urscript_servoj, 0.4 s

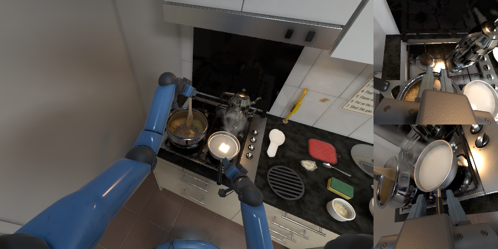R joints -1 -25 125 6 -45 37, 463 -197 200, 82 8 -57, -32 -76 -56, 42. L joints -14 46 67 20 -70 -25, 783 -30 366, 56 -47 -68, -64 -77 0, 14. Torso joints 839. Base. Head 0 50. Camera 108 0 911, 64 0 -77, 0 -100 0
servoj([-0.0091, -0.4324, 2.1822, 0.0976, -0.7920, 0.6404]) # right
rq_move(140) # right
servoj([-0.2392, 0.8071, 1.1640, 0.3492, -1.2269, -0.4427]) # left
rq_move(218) # left
set_torso([0.839])
set_base([0.000, 0.000, 0.0000])
set_head([0.0014, 0.8721])

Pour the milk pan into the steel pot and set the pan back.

servoj([-0.0081, -0.4333, 2.1830, 0.0989, -0.7918, 0.6390]) # right
servoj([-0.1402, 0.7749, 1.2268, 0.4110, -1.2866, -0.5198]) # left
rq_move(254) # left
set_base([0.000, 0.000, -0.0002])
set_head([0.0042, 0.8706])
